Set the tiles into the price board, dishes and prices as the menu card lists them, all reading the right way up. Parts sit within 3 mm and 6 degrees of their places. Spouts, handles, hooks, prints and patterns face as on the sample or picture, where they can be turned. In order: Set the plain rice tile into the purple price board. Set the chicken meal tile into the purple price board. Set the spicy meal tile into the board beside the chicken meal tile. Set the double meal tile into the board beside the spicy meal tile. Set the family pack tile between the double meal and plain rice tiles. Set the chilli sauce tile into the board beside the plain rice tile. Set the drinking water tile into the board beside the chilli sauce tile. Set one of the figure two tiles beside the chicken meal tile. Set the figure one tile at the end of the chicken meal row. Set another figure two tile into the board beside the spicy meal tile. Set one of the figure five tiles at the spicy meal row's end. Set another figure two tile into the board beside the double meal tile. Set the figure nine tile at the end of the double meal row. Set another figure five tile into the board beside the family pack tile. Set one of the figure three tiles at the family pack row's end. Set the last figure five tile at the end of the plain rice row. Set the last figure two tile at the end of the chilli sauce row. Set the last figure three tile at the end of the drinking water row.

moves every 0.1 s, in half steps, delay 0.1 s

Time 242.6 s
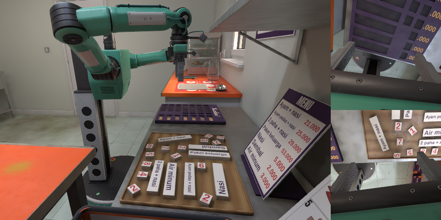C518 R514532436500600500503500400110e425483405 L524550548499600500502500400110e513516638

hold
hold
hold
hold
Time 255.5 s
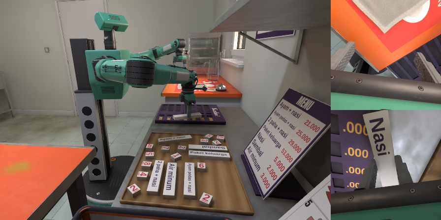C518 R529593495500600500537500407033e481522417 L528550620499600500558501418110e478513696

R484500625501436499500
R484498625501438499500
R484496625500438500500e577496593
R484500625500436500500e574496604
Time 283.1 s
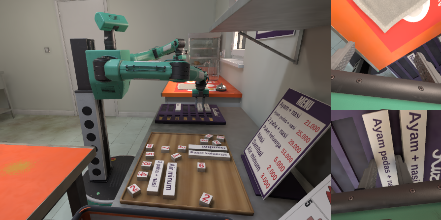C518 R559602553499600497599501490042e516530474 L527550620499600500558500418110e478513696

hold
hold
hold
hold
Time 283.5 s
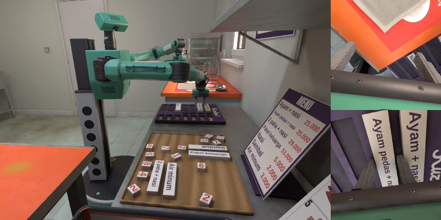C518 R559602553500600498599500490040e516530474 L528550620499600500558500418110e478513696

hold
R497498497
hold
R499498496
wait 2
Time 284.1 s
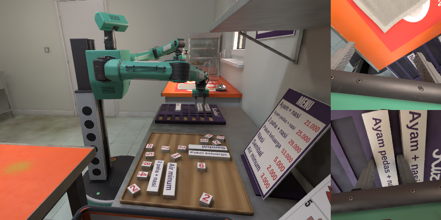C518 R559602553500600498599500490040e516530474 L527550620499600500558500418110e478513696

R497492500
R497484500
R497474497
R496470493
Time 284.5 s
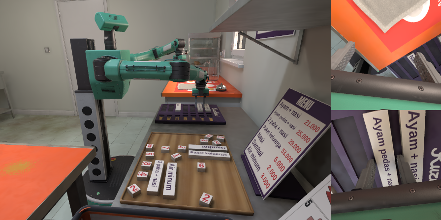C518 R559599553500600498599500490040e516528473 L528550620499600500558500418110e478513696

R491470481
R484472463500500500497
R475480436e483482442
R466490411
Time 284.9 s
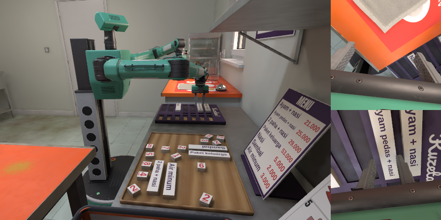C518 R556594545500600497599499490037e513525465 L528550620499600500558500418110e478513696

R458496394
R455496386501500501500
R452498383e445498398
R452498383e436494401
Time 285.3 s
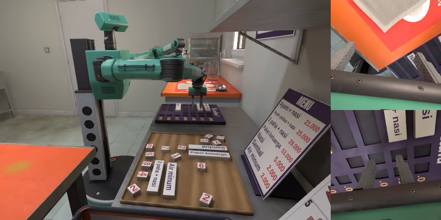C518 R548594525500600498599500490037e506524447 L527550620499600500558500418110e478514696

R452498383e430494406
R452500383
R454496384
R452500383500502500500
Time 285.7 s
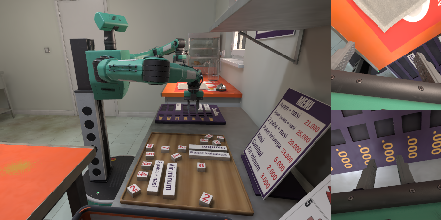C518 R537594496500600499599500490037e485524421 L527550620499600500558500418110e478514696

R454498384e404500425
R454498384
R452498386
R451498384
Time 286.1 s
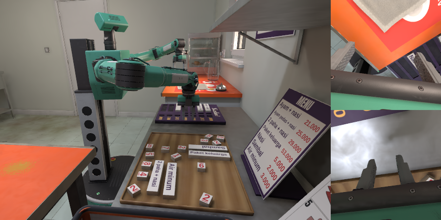C518 R527594471501600499599499489037e462525405 L527550620499600500558500418110e478514696

R454498384501500501500
R454498384
R454498384e397504473
R452498386
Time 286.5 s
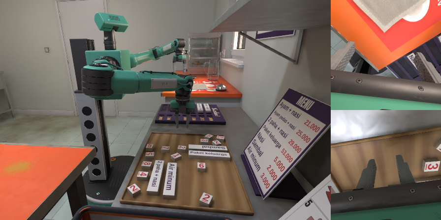C518 R517594445500600500599500489037e438527397 L527549620499600500558501418110e478513696

R452498386
R452500386
R454498384
R452498386500502500500e425510502
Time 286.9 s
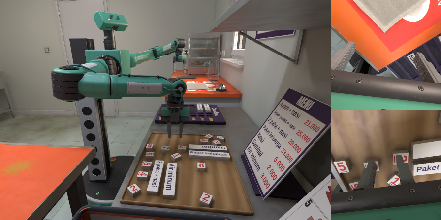C518 R507594420500600500599500489037e417529395 L527550620499600500558501418110e478513696

R454498387e432514504
R454500387e443510504
R455504391e453506506
R457506400e466504505
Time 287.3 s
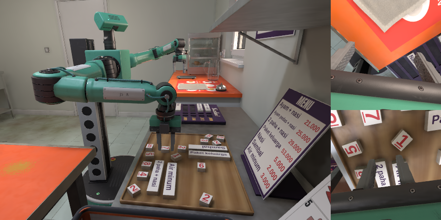C518 R497595395500600501599500488037e404531396 L527549620499600500558500418110e478513696

R468506423e479504504
R477506447
R488504473
R495502491
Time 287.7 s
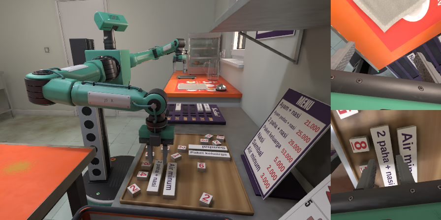C518 R492596382500600500599500488037e400532396 L527550619499600500558501418110e478513696

R497500500500500500500
hold
R499496501
hold
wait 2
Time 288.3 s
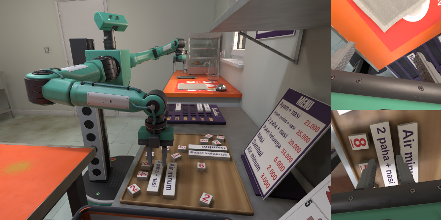C518 R492597382500600501599500488037e400531396 L527550620499600500558501418110e478513696

hold
R498496504
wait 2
R497498503
hold
R497504503
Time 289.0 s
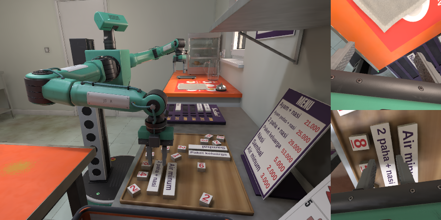C518 R492597382500600501599500488037e400531396 L527550620499600500558501418110e478513696

R497516503
R499526501
R500528503
R500524503
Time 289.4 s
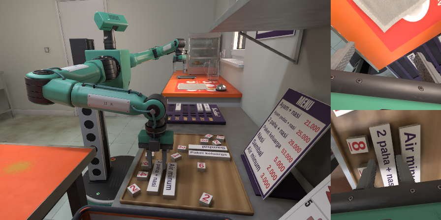C518 R492601382500600501599500488037e400531396 L527550620499600500558501418110e478513696

R499516501
R496510501
R496506501
hold
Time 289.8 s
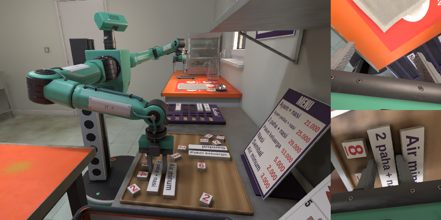C518 R492605382500600501599500488037e401531396 L527550620499600500558501418110e478513696

hold
R500496503499500499463
hold
hold
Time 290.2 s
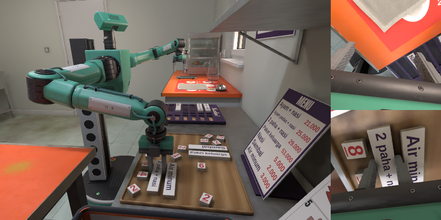C518 R492605383501600500599499488033e401531396 L527550620499600500558501418110e478513696

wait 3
R499488501
R499476501
R497464503
R500456506
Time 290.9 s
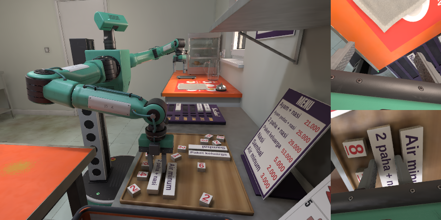C518 R492602382501600500599499488033e400531396 L528550620499600500558501418110e478513696

R505454520
R510460540e510506499
R518474566e517506498
R527484590e528498495
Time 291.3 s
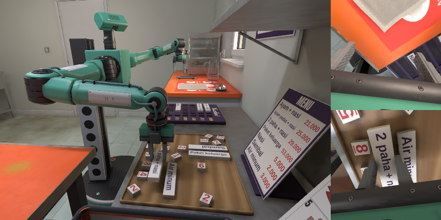C518 R494594388501600500599499488033e401532396 L527550620499600500558501418110e478513696

R532492607e541492494
R535496618e550494494
R536498623
R536498623
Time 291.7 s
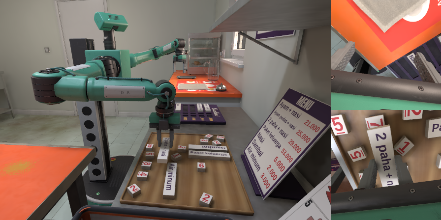C518 R501593412501600500599499488033e411530395 L528549620499600500558501418110e478513696

R535498624
R536498623
R536498620
R535498621
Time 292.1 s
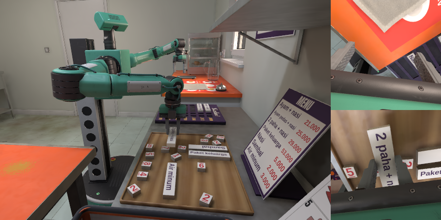C518 R508593435500600500599499488033e424528395 L528550620499600500558501418110e478513696

R535496621e611486521 Le501500499
R536496623500498500500e615480529
R536496623
R535498621
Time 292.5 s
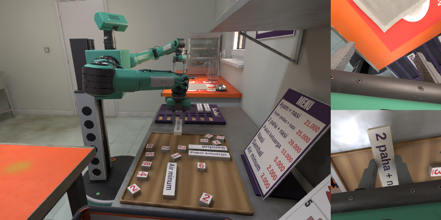C518 R517593464500600500599500489033e454525401 L528550620499600500558501418110e478513696

R535498621
R536498620
R538498621e611492577
R536498623e604490581
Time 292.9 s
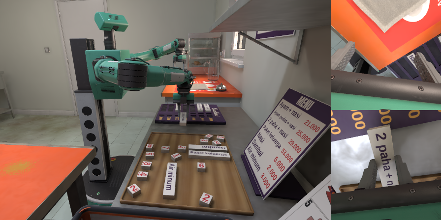C518 R524593487500600499599500489033e473524411 L528550620499600500558501418110e478513696

R535496621501498499500e595496586
R535498621e589498594
R536498620
R536498620
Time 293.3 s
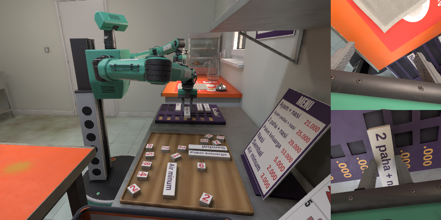C518 R534593517500600500599500490033e499523436 L527550620499600500558501418110e478513696

R535500618
R534504617e558504611
R534506614
R532506604
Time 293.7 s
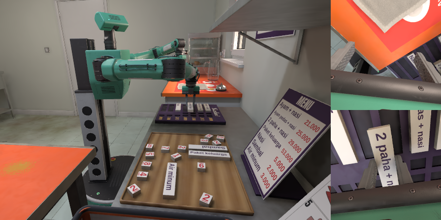C518 R542594543500600500599500490033e512524460 L528550620499600500558500418110e478513696

R525510581
R515510554
R508508526
R503502509
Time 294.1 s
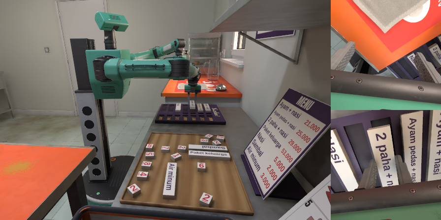C518 R546596560500600500599500490033e516527473 L528550620499600500558500418110e478513696

R500500500
hold
hold
hold
hold
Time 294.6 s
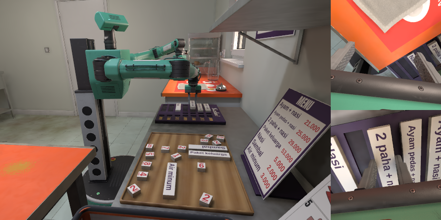C518 R547596560500600500599500490033e516527473 L527550620499600500558500418110e478513696

hold
R499498493
hold
hold
hold
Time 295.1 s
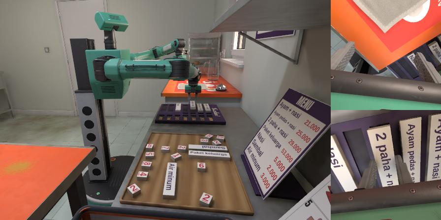C518 R547596560500600500599500490033e516527473 L527550620499600500558500418110e478513696

R499508499
R499518499e501506504
R497522497
R496516498
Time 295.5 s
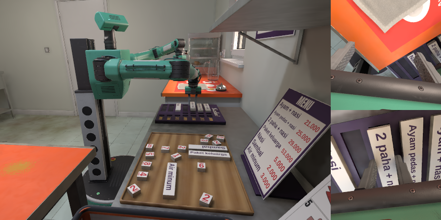C518 R547600559500600500599500490033e516528473 L528550620499600500558500418110e478513696

R497512500
R499510499
hold
hold
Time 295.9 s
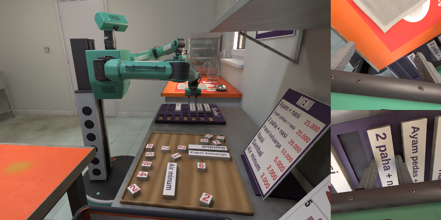C518 R547602560500600500599500490033e516529473 L527550620499600500558500418110e478513696

R499502499500500500510
R499502499500500500507
hold
hold
R496496498
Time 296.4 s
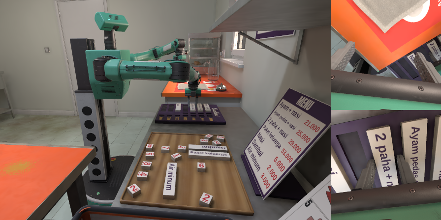C518 R547603560500600500599500490040e516530474 L528550620499600500558500418110e478513696

hold
hold
hold
R499492499
R499484499
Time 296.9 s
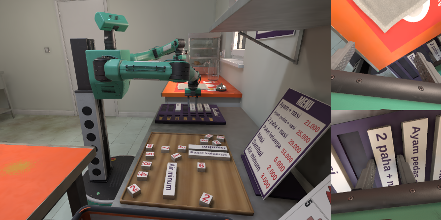C518 R547602560500600500599500490040e516529473 L528550620499600500558500418110e478513696

R499474496
R499470493
R498468480501502501500
R497472462500508500500
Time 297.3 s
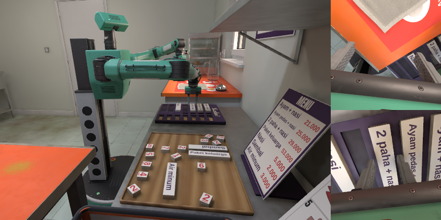C518 R547597559500600500599500490040e515527471 L527550620499600500558500418110e478513696

R498482433500516500500e483488442
R495490408500524500500e474488420
R495496389500532500500e466496409
R495498381500536500500e459498407
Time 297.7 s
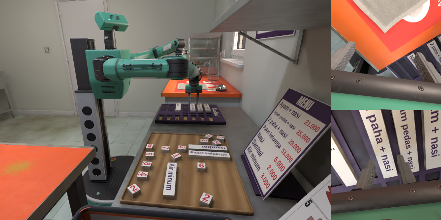C518 R547594546500600500598500479040e512524460 L528550620499600500558500418110e478513696

R493498377500538500500e450496404
R493498377500538500500e445498407
R495498378500538500500e443498416
R493500377499538501500
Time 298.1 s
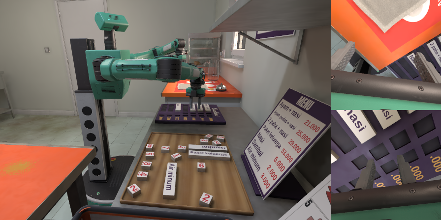C518 R545594517500600501586500449040e497523434 L527550620499600500558500418110e478514696

R495498378499538501500
R493498380500538500500
R493498380500538500500e434500436
R495498378500536500500e434496444
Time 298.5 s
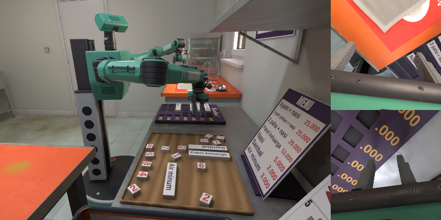C518 R545594490500600501568501427040e482524418 L528550620499600500558500418110e478513696

R495498378500536500500
R493500380499538501500
R496496380497538500500
R495498378499538499500
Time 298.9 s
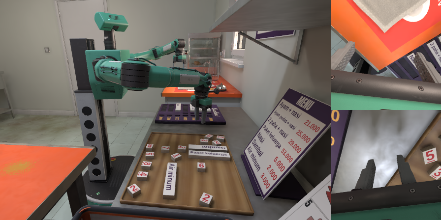C518 R544594463500600501545501410040e467525408 L527550620499600500558500418110e478513696

R493498380500538500500e447500473
R493498380500538500500e454500478
R495498381499538499500e458502482
R493502382497538500500e468504486
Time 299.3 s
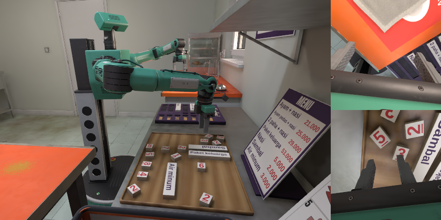C518 R543594437501600501517501401040e455526402 L527549620499600500558500418110e478513696

R495504387499536501500e475502491
R494506395500534500500
R495506419499526499500
R496506443499518499500
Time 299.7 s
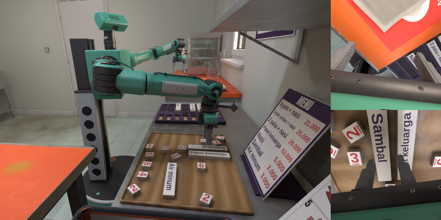C518 R542595413500600501491501400040e450526400 L528550620499600500558500418110e478513696

R499502470
R499502490
R499500499499500501500
hold
